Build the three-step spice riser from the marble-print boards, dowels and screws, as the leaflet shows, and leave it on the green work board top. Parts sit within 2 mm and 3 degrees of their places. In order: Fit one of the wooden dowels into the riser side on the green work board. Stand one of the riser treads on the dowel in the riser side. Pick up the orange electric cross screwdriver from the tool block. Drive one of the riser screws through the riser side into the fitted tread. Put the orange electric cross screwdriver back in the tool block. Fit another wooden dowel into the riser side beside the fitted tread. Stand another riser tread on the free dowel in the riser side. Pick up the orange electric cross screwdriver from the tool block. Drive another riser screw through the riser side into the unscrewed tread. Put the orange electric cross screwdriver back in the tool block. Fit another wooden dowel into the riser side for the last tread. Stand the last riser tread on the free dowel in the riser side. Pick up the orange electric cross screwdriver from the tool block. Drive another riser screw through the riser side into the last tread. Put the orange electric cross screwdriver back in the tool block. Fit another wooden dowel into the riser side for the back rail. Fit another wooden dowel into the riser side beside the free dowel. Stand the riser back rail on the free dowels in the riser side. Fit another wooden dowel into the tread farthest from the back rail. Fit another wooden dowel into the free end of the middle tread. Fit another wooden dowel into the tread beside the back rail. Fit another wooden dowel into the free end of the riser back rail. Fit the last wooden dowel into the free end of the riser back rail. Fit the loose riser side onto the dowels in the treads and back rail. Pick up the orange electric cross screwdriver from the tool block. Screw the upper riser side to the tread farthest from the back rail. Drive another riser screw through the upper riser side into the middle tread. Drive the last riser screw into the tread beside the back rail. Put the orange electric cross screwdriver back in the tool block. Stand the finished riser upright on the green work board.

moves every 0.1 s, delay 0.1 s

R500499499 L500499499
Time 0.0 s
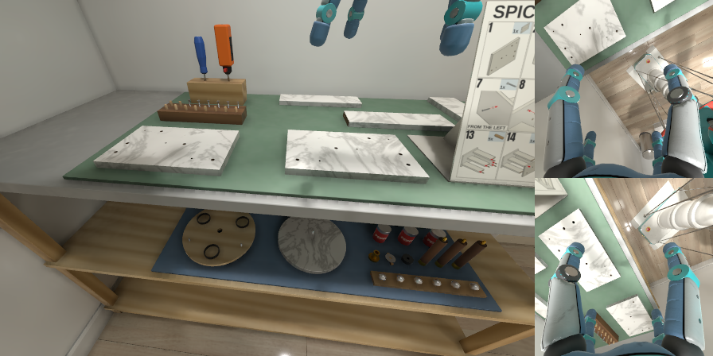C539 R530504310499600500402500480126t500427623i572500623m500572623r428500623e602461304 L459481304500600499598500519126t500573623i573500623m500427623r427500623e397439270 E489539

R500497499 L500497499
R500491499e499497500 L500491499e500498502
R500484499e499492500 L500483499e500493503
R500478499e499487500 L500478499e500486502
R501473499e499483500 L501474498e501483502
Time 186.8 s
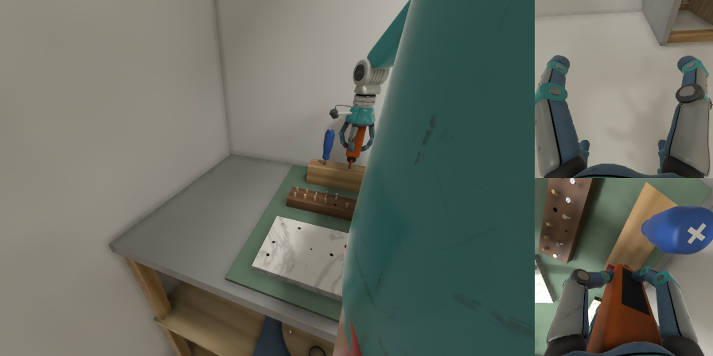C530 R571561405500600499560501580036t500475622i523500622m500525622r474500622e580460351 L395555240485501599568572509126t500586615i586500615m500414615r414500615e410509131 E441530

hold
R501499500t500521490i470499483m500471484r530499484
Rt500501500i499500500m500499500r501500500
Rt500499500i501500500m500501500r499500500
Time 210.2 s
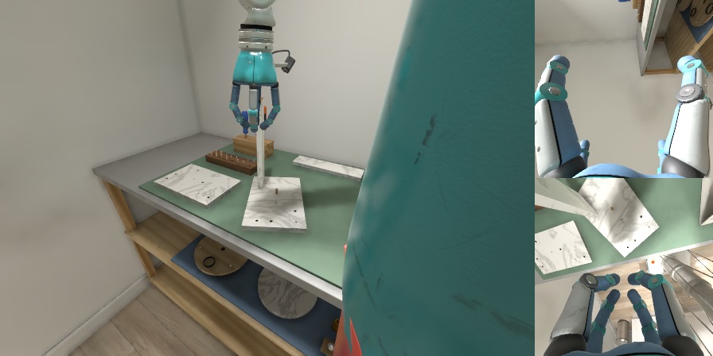C530 R494528353495600504496504400020t500483623i516500623m500516623r483500623e566452354 L396555240485501599568572509126t500586615i586500615m500414615r414500615e409509131 E441530

B500500517
B499500532
R500498499 L501499498 B499501536
R500498499 B499502525
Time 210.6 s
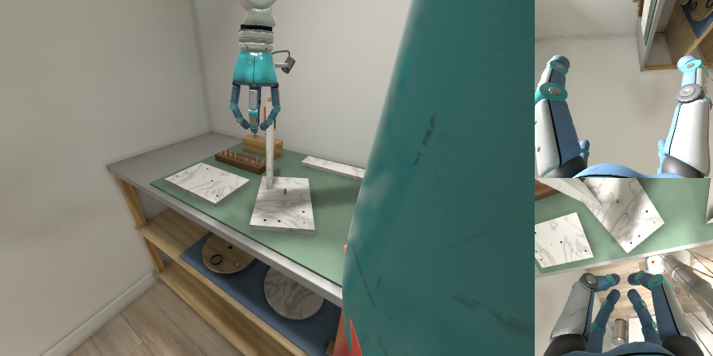C530 R494529353495600504496504400020t500483623i516500623m500516623r483500623e568452354 L396555240485501599568572509126t500586615i586500615m500414615r414500615e408509133 E441530

B498503510
L500498502 B492504503
R504498499 B484504502
L504497498 B476503504
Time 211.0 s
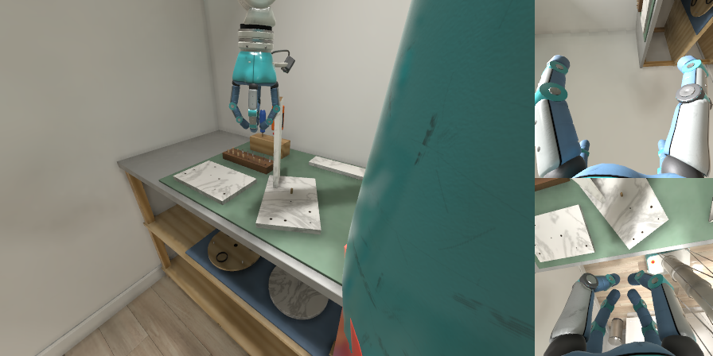C530 R494529353495600504496504400020t500483623i516500623m500516623r483500623e566452355 L396555240486501599569572509126t500586615i586500615m500414615r414500615e410509130 E441530

B468502508
B460502511
B454501511
B447501512
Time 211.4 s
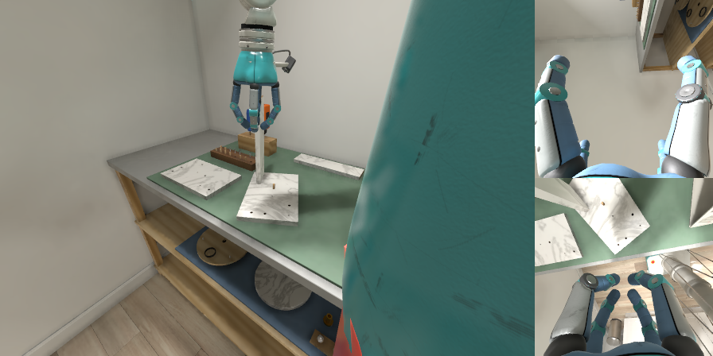C530 R494528353495600504496504400020t500483623i516500623m500516623r483500623e565452355 L396555240486501599569572509126t500586615i586500615m500414615r414500615e408509132 E441530

B441500512
B437499512
B434499512
B431498511
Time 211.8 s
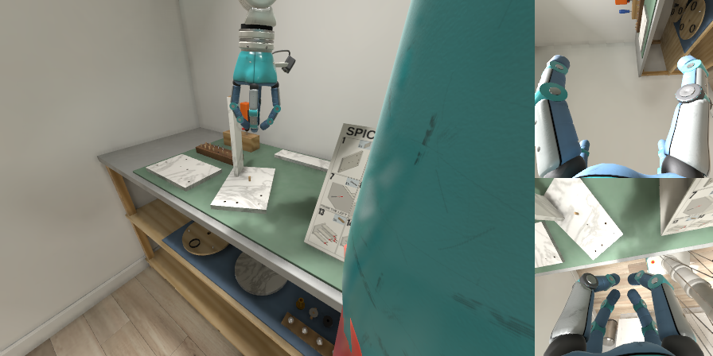C530 R494528353495600504496504400020t500483623i516500623m500516623r483500623e563452356 L396555240486501599569572509126t500586615i586500615m500414615r414500615e407509133 E441530

B430498511
B430498509
B430498508
B432497507
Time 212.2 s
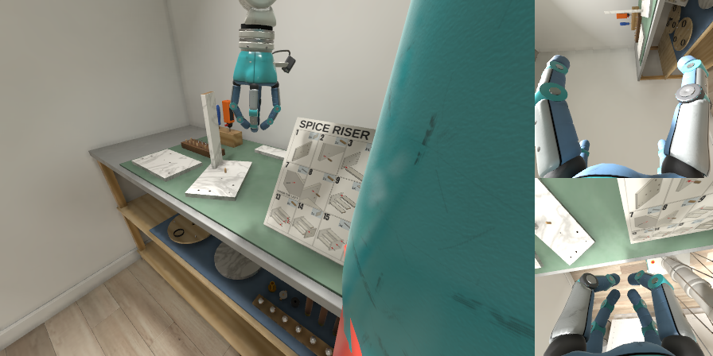C530 R494528353495600504496504400020t500483623i516500623m500516623r483500623e563452356 L396555240485501599568572510126t500586615i586500615m500414615r414500615e406509133 E441530

B436498505
B439498503
B444498502
B449498501
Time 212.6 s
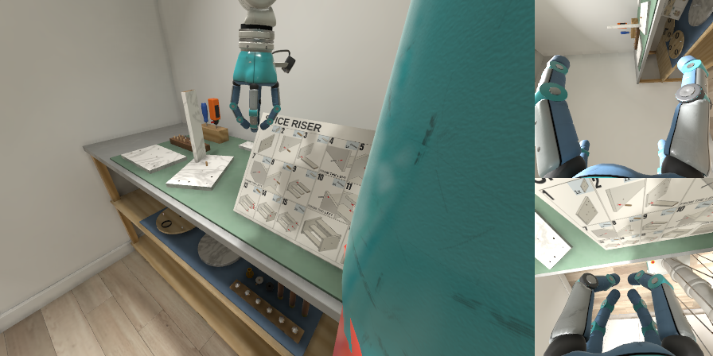C530 R494528353495600504496504400020t500483623i516500623m500516623r483500623e563452356 L395554240485501599568572510126t500586615i586500615m500414615r414500615e406509133 E441530

B456498500
B463498499
B472499498
B480499498
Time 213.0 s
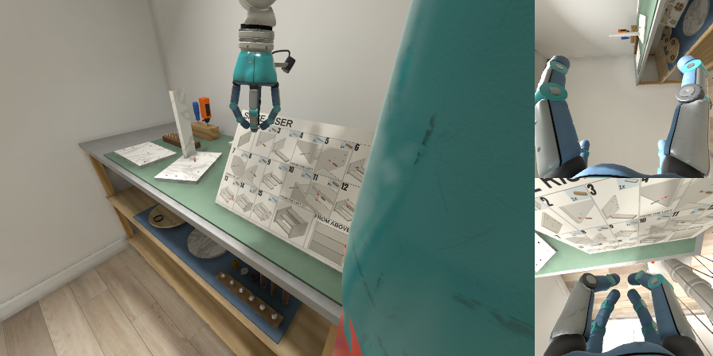C530 R494528353495600504496504400020t500483623i516500623m500516623r483500623e564452355 L395554240485501599568572510126t500586615i586500615m500414615r414500615e408509132 E441530

B488499498
B495499495
B499499483
B500499468
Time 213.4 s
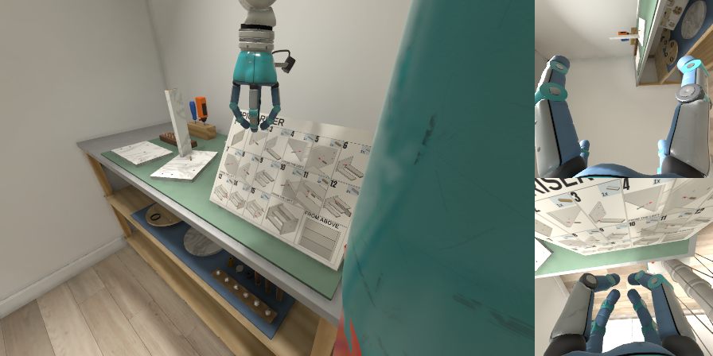C530 R494528353495600504496504400020t500483623i516500623m500516623r483500623e566452355 L396555240485501599568572510126t500586615i586500615m500414615r414500615e410509131 E441530

B500498461
B500496468
R500499500 B500495482
hold
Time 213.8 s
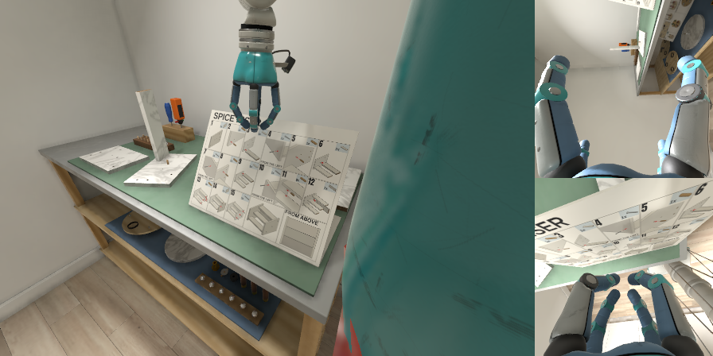C530 R494528353495600504496504400020t500483623i516500623m500516623r483500623e565452355 L395554240485501599568572510126t500586615i586500615m500414615r414500615e410509131 E441530

R500499499
hold
hold
hold
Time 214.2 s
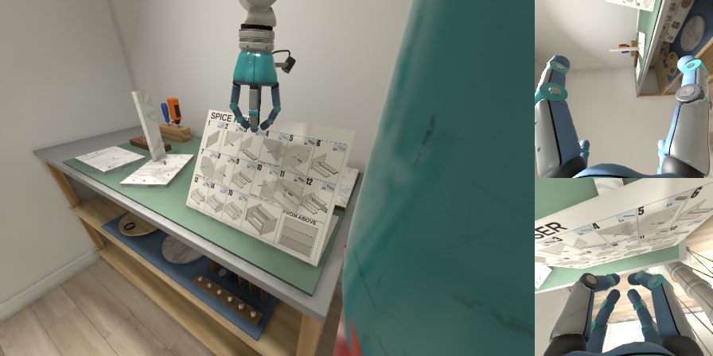C530 R494528353495600504496504400020t500483623i516500623m500516623r483500623e566452355 L395555240485501599568572510126t500586615i586500615m500414615r414500615e409509131 E441530

hold
R504498500500506500500t500492500i509500500m500509500r492500500 B500500500
R509496499499513500500t500483500i517500500m500517500r483500500
R516494500498524501500t500476500i524500500m500524500r476500500
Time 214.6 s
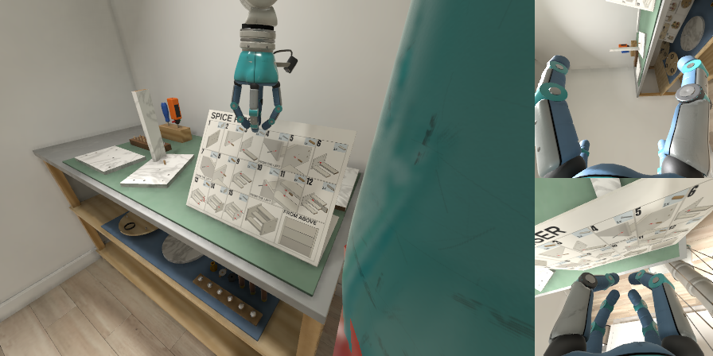C530 R495528353495600504490504401027t500480623i520500623m500520623r480500623e567452354 L396555240485501599568572509126t500586615i586500615m500414615r414500615e410509131 E441530

R521492500498534501500t500473500i528500500m500528500r472500500
R525490500498540500500t500473500i529500500m500529500r471500500
R527490500498543500500t500473500i529500500m500529500r471500500
R528490500498544501500t500473499i529500498m500529498r471500498
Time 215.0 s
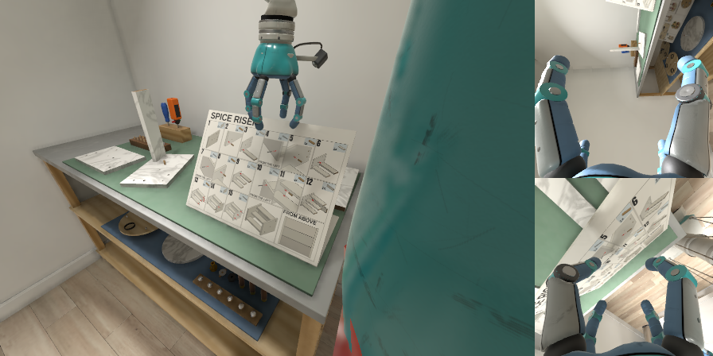C530 R504525353496600503442501419090t500448623i551500624m500551624r449500624e575450351 L396555240486501599568572509126t500586615i586500615m500414615r414500615e409509131 E441530

R528490500498544501500t500477496i525500495m500525495r475500495
R528490500497546500500t500485495
R529490500497548500500
R529489500498548499500t500497498e524498481
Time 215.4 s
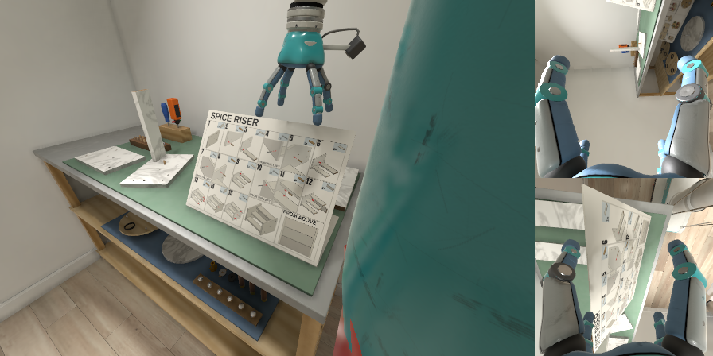C530 R516521353497600502404498473126t500421620i578500620m500578620r422500620e586448344 L396555240486501599568572509126t500586615i586500615m500414615r414500615e409509131 E441530

R529489500499546499500m500502499
R527490500499545500500
R527491500498545500500
R525491501499542499500
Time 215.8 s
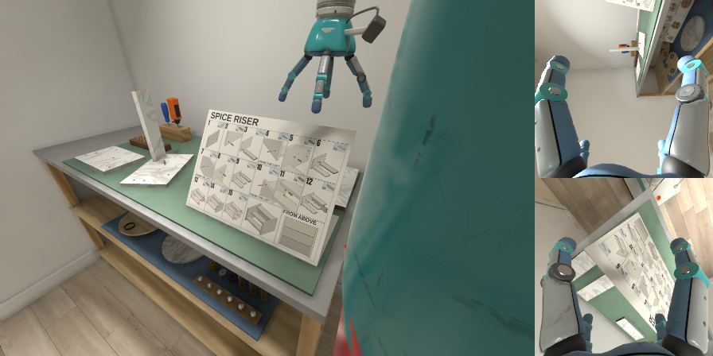C530 R528517354499600501409498541126t500419618i580500619m500580619r420500619e596446334 L396554240486501599568572510126t500586615i586500615m500414615r414500615e409509131 E441530

R523491501499537499500e514499483
R517493500499528499500e512501487
R511496500500518500500
R505498500500509500500
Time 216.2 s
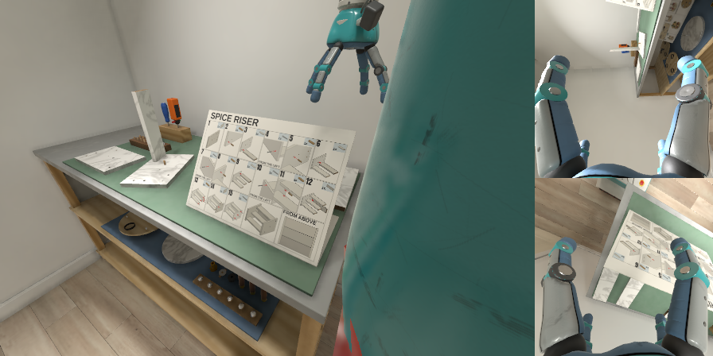C530 R537514354500600500439500580126t500419618i580500619m500580619r420500619e602445327 L395555240485501599568572510126t500586615i586500615m500414615r414500615e409509131 E441530

hold
hold
R501499500
hold
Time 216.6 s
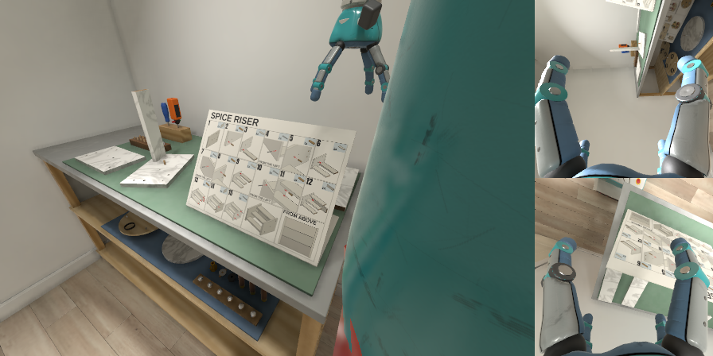C530 R538514354500600500443500582126t500419618i580500619m500580619r420500619e603445326 L396555240486501599568572509126t500586615i586500615m500414615r414500615e409509131 E441530

hold
hold
R503499506500498500500
R508499513500496500500
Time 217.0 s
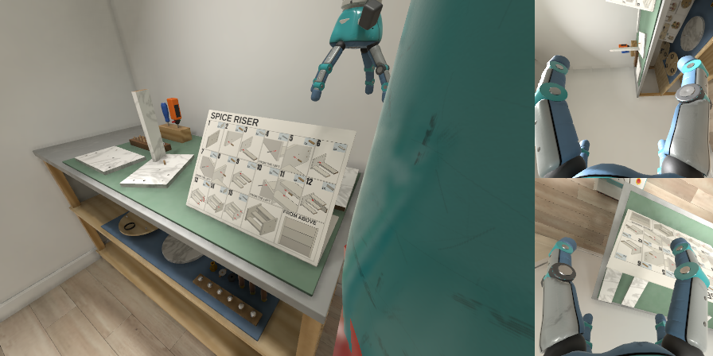C530 R538514354500600500443500582126t500419618i580500619m500580619r420500619e603445326 L396555240485501599568572509126t500586615i586500615m500414615r414500615e409509131 E441530

R514499525500492500500
R520498536500488500500
R524499544500483500500
R526499548500477500500
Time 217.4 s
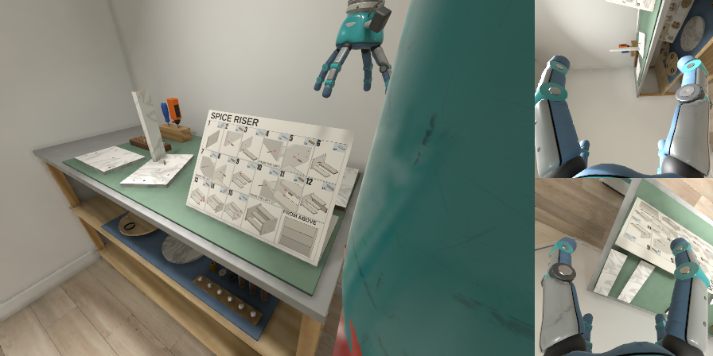C530 R545514367500600500432500573126t500419618i580500619m500580619r420500619e603445326 L396555240486501599568572510126t500586615i586500615m500414615r414500615e409509131 E441530

R527499550501471500500e494506511
R527500549501467500500
R524505544501466500500
R521513539501468500500
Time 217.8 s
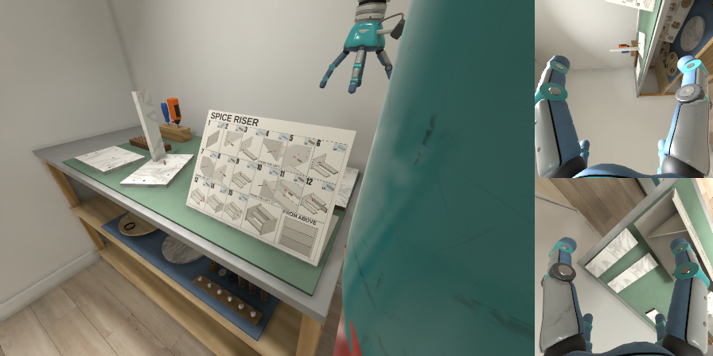C530 R556515388500600500407500537126t500419618i580500619m500580619r420500619e600447330 L396555240486501599568572509126t500586615i586500615m500414615r414500615e409509131 E441530

R515529528501474500500
R509544518501480500500
R506553511501485500500
R504556506501489500500
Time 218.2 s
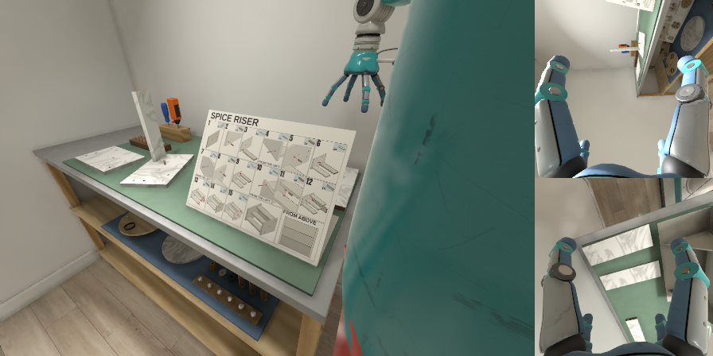C530 R562530399500600500400500502126t500419618i580500619m500580619r420500619e594449338 L396555240486501599568572509126t500586615i586500615m500414615r414500615e409509131 E441530

R502557504500491500500
R502557505500491500500
R502557505501491500500
R503555504501491500500
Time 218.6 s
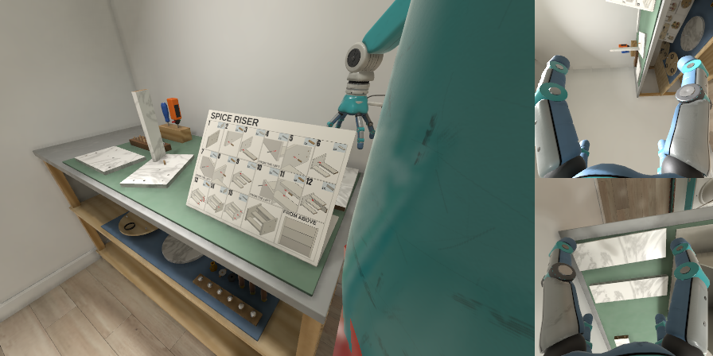C530 R563556401500600500401500487126t500419618i580500619m500580619r420500619e583453348 L396555240485501599568572509126t500586615i586500615m500414615r414500615e409509131 E441530

R503552504501491500500
R502548504501492500500e483539513
R501536503500494500500e493534506
R503521501500497500500e496520502
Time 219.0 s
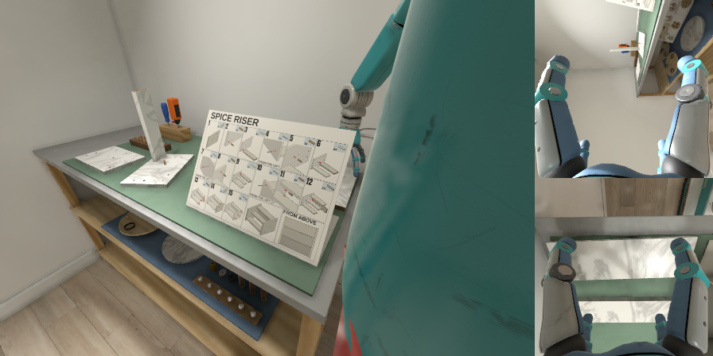C530 R564578403500600500403500475126t500419618i580500619m500580619r420500619e572467355 L396555240485501599569572509126t500586615i586500615m500414615r414500615e410509131 E441530

R501509500
hold
hold
R501498499500499500500
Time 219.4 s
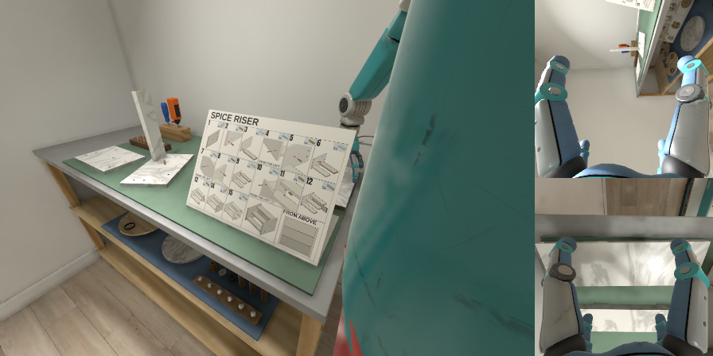C530 R564582403500600500403500474126t500419618i580500619m500580619r420500619e570473356 L396554240485501599568572509126t500586615i586500615m500414615r414500615e409509131 E441530

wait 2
R500499500
hold
R501500500
R502503501
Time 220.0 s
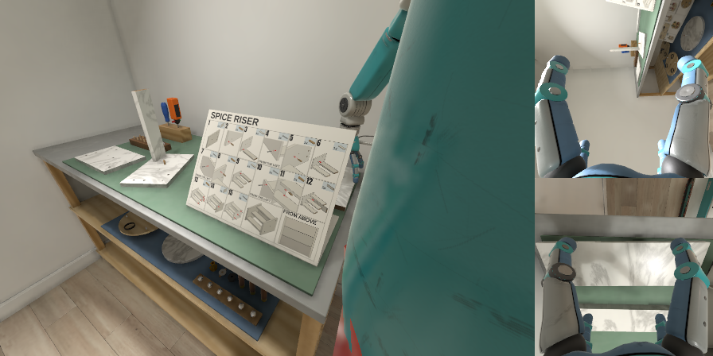C530 R564582403500600500404500473126t500419618i580500619m500580619r420500619e570473356 L396554240485501599568572509126t500586615i586500615m500414615r414500615e409509131 E441530

R504508502
R506515504
R509520506e500528499
R507517505e502525497
